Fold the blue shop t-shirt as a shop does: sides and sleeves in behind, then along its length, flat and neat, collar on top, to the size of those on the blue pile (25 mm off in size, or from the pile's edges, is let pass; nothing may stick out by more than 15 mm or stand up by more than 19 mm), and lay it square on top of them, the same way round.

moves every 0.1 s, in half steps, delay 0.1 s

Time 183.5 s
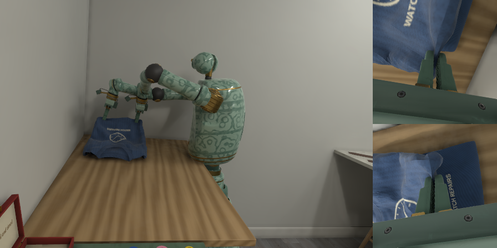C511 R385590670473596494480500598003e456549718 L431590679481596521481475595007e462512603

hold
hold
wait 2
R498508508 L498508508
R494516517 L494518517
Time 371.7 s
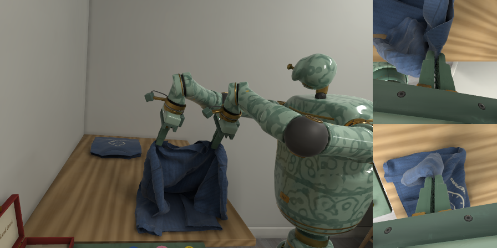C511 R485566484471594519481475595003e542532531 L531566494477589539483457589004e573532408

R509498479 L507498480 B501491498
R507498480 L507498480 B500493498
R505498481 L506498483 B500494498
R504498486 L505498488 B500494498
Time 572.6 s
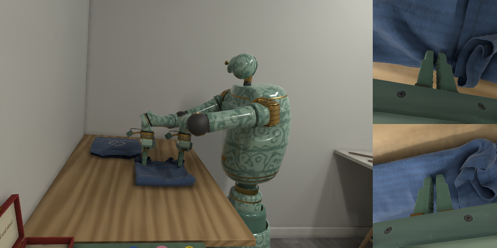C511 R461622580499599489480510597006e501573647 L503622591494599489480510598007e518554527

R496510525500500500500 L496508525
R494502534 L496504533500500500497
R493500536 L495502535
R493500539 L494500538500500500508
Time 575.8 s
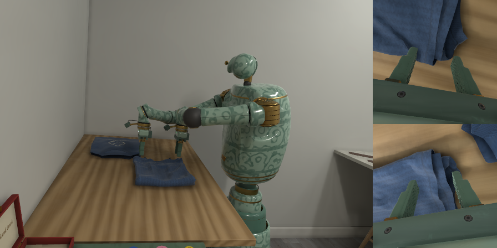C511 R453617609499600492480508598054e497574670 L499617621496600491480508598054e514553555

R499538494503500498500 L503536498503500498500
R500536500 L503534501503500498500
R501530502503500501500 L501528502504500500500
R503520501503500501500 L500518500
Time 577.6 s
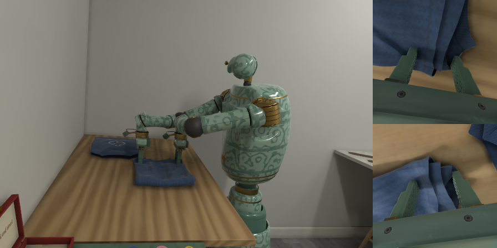C511 R452628608501600496480504598054e499578666 L500628620498600496481504598054e516563553

L502506499
R501502502 L502506499
R501504502 L500506500
hold
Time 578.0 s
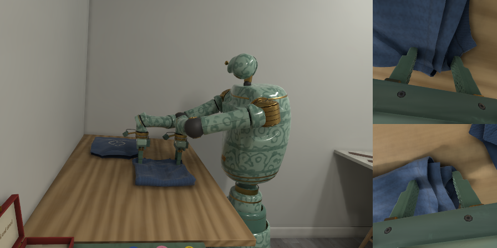C511 R452628608501600496480504598054e499578665 L500629620498600496481504598054e516563553

L500504500
R501506502
L500504500
hold
L500506500
hold
L500504500
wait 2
R501506502500500500500 L500504500500500500500
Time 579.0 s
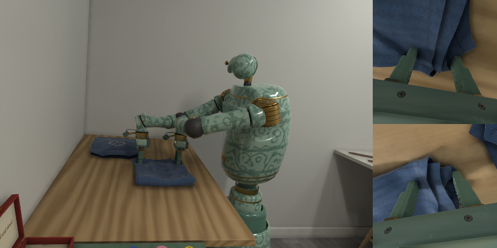C511 R452629608501600495480505598054e499578666 L500629620498600495480504598054e516563553

R501506502497500499500 L500504500497500499500
R501504502496500498500 L500504500496500500500
R501504502495500499500 L500504500495500499500
L500504500496500500500
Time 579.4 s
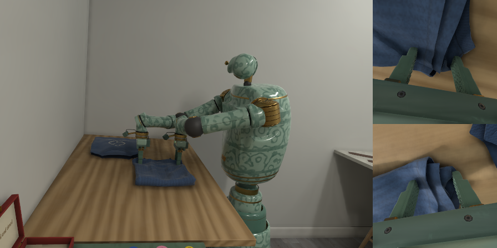C511 R452629608502600492481508598054e500578666 L500629620498600492480507598054e516563555

R500504500
R500506500 L500504500
hold
L500506500
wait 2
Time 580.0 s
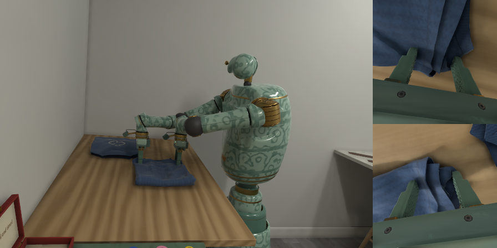C511 R452629608501600491481509598054e500579667 L500630620498600491480509598054e516562556

hold
R500504500500500500496 L500504500500500500496
R502504499 L501504497499500498500
R502504499497500499495 L501506497496500498492
R502504496 L501506495
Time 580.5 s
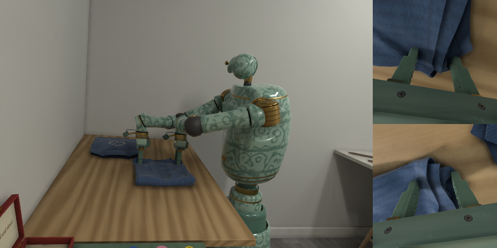C511 R452629608502600490481510598045e500579667 L500630620499599490480510598045e516562556

R502504496497500499494 L501504495497500499495
R501506495497500499500 L500506493
R501506495497500499495 L501506495497500499494
R503504494497500499500 L500504493496500500500
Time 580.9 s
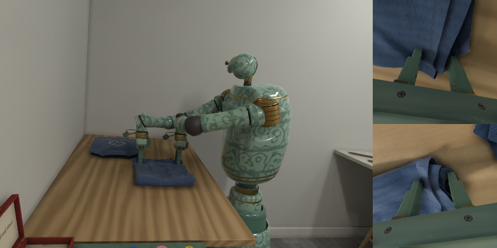C511 R452629607502599488481512597035e500579668 L500630619499599488480512597035e516562557

R503504494497500499494 L500506493496500500495
R503506494495500499500 L502506492495500499500
R501506495495498499495 L502506492495500499494
R501504495 L502506492
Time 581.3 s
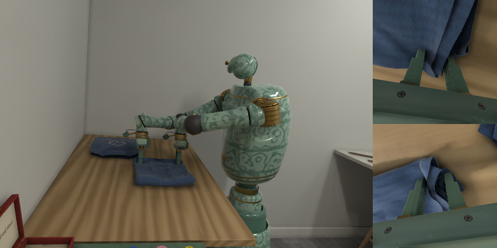C511 R453629606503599485481516597026e500580668 L501629618500599484480515597026e516561557

R502506492499500498494 L500506493497500499494
R502506492 L502506492
R503506494500500500494 L502506492499500498494
R503506494 L502506492
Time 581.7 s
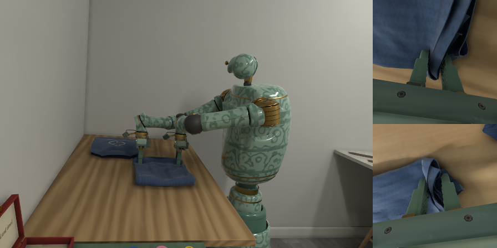C511 R453629605503599484481517597016e500579667 L501629617500599483480517597016e515560558

R502506492500500500494 L500506493500502500494
R502506492 L500506493
R501506495500500500494 L501506495500500500496
R502504496
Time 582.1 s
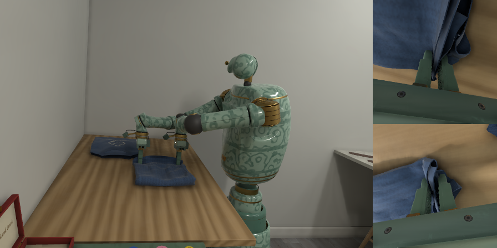C511 R453629604503599484481517597009e500579666 L501629616500599483481517597007e515560556

hold
hold
L501504497
hold
L501506497
hold
hold
hold
hold
hold
hold
hold
hold
hold
hold
hold
hold
hold
hold
hold
hold
R502504499
hold
R502506499
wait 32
R502504499 L501504497
R502500499 L501500497
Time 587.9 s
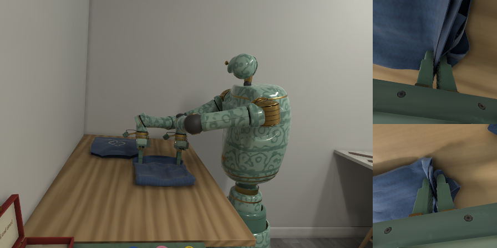C511 R453628604503599484481517597008e500579666 L501629616500599483481517597007e515560556

R501494497501500502500 L501494497504500500500
R501488497504500502500 L500486496508500502500
R500478496507500505500 L500476496511500503500
R501468495509500504500 L500468496511500503500
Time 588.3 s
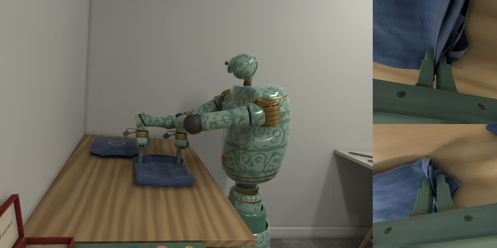C511 R453626604502599486481514597008e500579666 L501627615499599487481513597006e515559554

R501464495509500504500 L501464495513500502500
R501464495507500505500 L501466495514500504500
R501468495507500505500 L501470495511500503500
R500474496506500503500 L502474496508500502500
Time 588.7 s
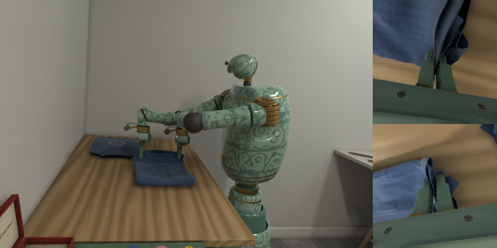C511 R453619602498600492480508598008e498575665 L501620614496600496481503598006e515556547

R499484498 L502484499
L502494499
hold
hold
R502500499
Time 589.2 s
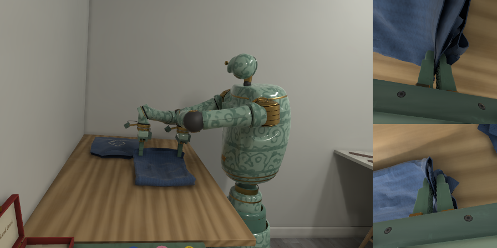C511 R453616602497600494480505598008e497573663 L501617614496600499481500598006e514555544

hold
R502500499
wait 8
R501486495501500502500 L501488495503500501500
R501474490499500503500 L501474490505500501500
R502464487500500504500 L502464487505500501500
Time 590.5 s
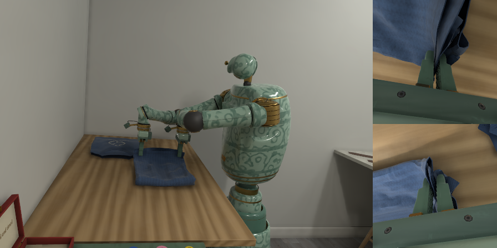C511 R453616602497600494480505598008e497572663 L501616614496600500481500598006e514554543

R505460488500500504500 L504460486505500501500
R504456486500500504500 L503456485506500503500
R503452485500500504500 L503454482506500503500e504482467
R502448480500500504500 L502450480508500502500
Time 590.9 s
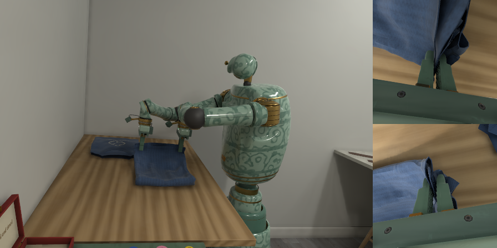C511 R454607599494600494480504598008e495569662 L502608611494600504480495598006e515550537

R502444480500500504500 L502446480508500502500
R502442480501500506500 L502442480508500502500
R502442480501500506500 L503442477508500502500
R501440478501500506500 L502442476509498504500
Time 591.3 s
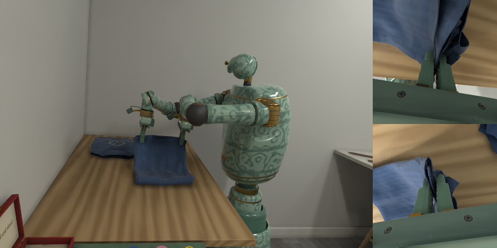C511 R454597595491599494480504598008e493562659 L502598607492599510481489597006e516544529

R500438477499500505500 L500440477509498504500
R500438479499500505500 L501438478508500502500e514476469
R497438483501500506500 L501438481508500502500
R495438484501500506500 L496440481508500502500
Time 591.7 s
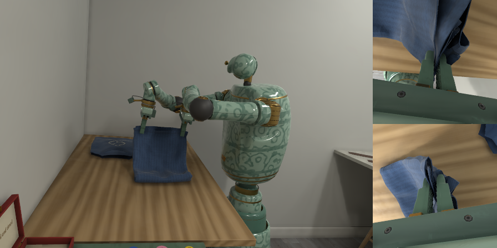C511 R454583590486599494480503598008e492553655 L502583601489598517480481596006e519538521

R495440487500500507500 L493440483509500504500
R492440491499500505500 L491442489509500504500
R490442494500502504500 L492444493508500502500
R488446495501500506500 L490446494508500502500
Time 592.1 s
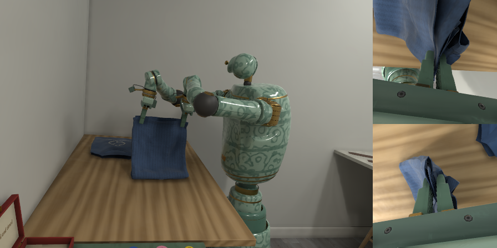C511 R453570587481598495480501598008e492543651 L501570598486596524481474595006e522532515

R487450498500500507500 L488450495506500503500
R487452501 L487454498506500503500e503486498
R488456503500500504500 L488458503505500501500e502490499
R489462502500500504500 L489462502505500501500e501488502
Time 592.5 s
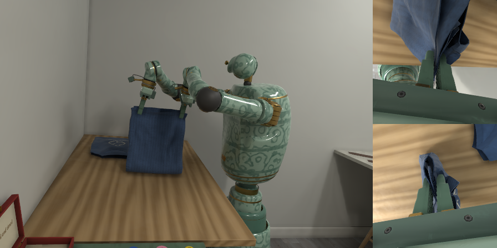C511 R450559587478597495481501598008e493535648 L498560597485594529482468593006e524527514

R491468501500500504500 L491468501504500502500
R497482502 L496480500
hold
hold
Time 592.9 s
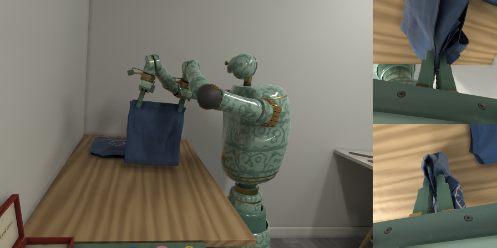C511 R448553587476597495480500598008e494531647 L496553597484594532482466592006e524525514

hold
R500498500
hold
hold
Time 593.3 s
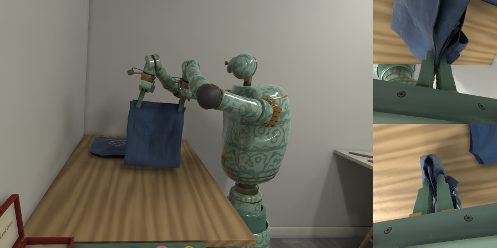C511 R448553587476597495481500598008e493531647 L496553597484594531482466592006e524525514

hold
hold
hold
hold
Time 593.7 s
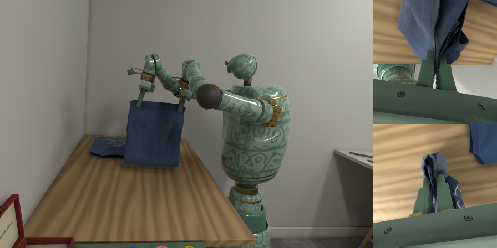C511 R448553587476597495481500598008e494531647 L496553597484594531482466592006e524525514

hold
hold
hold
hold
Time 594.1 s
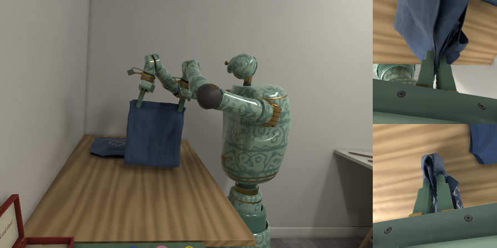C511 R448553587476597495481500598008e494531647 L496553597484594531482466592006e524525514

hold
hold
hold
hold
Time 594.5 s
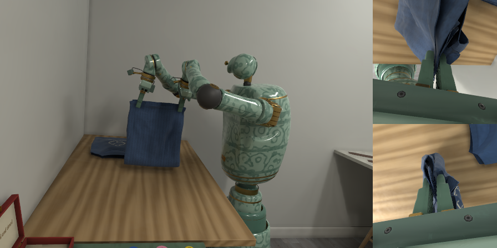C511 R448553587476597495481500598008e494531647 L496553597484594531482466592006e524525514

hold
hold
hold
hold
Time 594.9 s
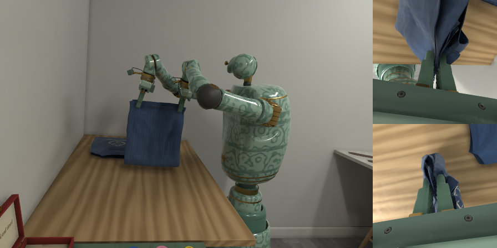C511 R448553587476597495481500598008e494531647 L496553597484594531482466592006e524525514

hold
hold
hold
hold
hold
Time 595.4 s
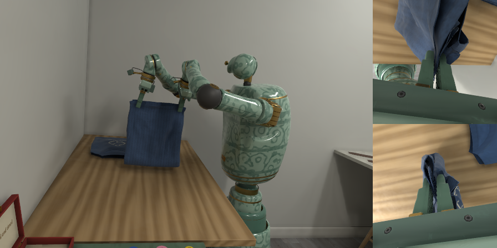C511 R448553587476597495481500598008e494531647 L496553597484594531482466592006e524525514

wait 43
R496494509 L496494509503500501500
R490490519501500502500 L490490519505500501500
R486488527 L487488529505500501500
R483486531501500502500 L486486531507500500500
R482484533502500503500 L482484533508500502500
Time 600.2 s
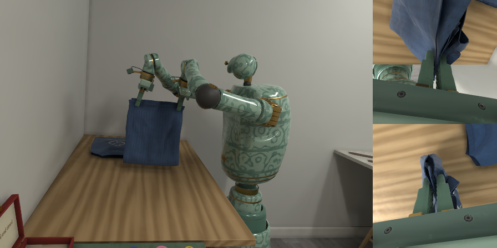C511 R446552590475597496481499598008e493531649 L494552600483593534482463591006e523525516

R482484536 L481484534508500502500
R480486537502500503500 L481486539508500502500
R477486541502500503500 L480488542508498502500
R477488544502500503500 L478488543508500502500e485510534
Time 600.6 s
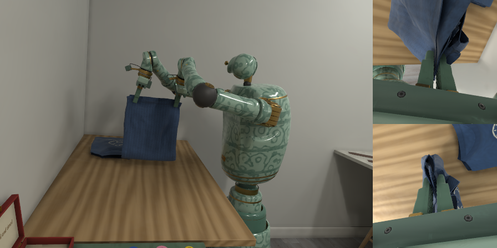C511 R441549598473596497481498598008e492529653 L490549608482590539482458589006e520525522

R477488548502500503500 L478490545508500502500e484514537
R477492548502500503500 L477492548511500503500
R475494549502500503500 L476494551511500503500
R476496551503500505500 L475496552511500503500
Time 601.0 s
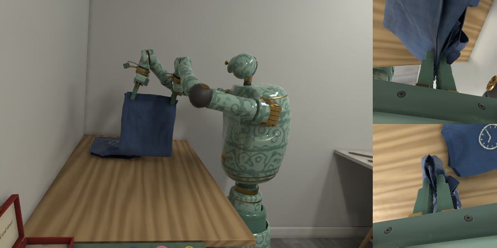C511 R436547608471596498481496598008e491529659 L485547617481588545483452586006e517527530

R477498553 L476496554511500503500
R476500554502500503500 L477498553511498503500
R476500554502500503500e498514529 L477500553511498503500
R477500555503500505500e497518527 L478500554511500503500
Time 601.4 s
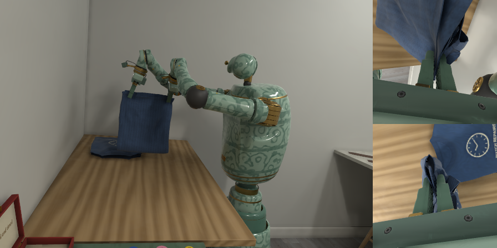C511 R431546617469595499481494598008e490531666 L479547627480584550483447583006e514529539

R477500555 L478500554509500504500
R478502554502500503500 L478500554511500503500
R480500553503500505500 L480500553511500503500
R481498551 L481500551511500503500
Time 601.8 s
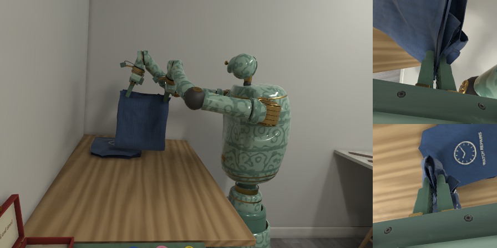C511 R425547631466594501481492598008e489534672 L474547640479580557484440578006e513532549

R483498549502500503500 L481498551509500504500
R484500548502500503500 L482496548509500504500
R485500546502498503500 L483496547508498502500
R484498544502500503500 L486498543510498501500
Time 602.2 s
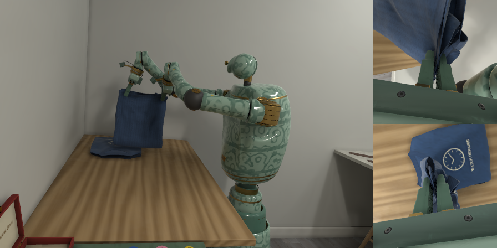C511 R420547641464593502481490598008e489535677 L469547651478575562485435574006e513534558

R486496540502500503500 L486498540508500502500
R487496538502500503500 L489498537508500502500
R490498534 L491496536506500503500
R489498529500500504500 L490496531506500503500
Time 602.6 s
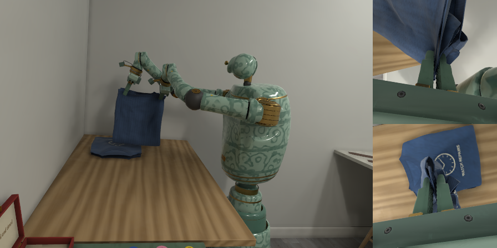C511 R417547651462592503481489597008e490536681 L465547660477572566485431570006e514535567

R492498526 L492496526505500501500
R497498515501500502500 L496498514
R500498504 L500498504
hold
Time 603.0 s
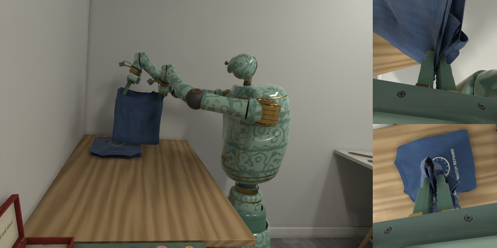C511 R415547656460592503481488597008e490536684 L464547666477569568486428568006e515535572

hold
hold
hold
R502496499
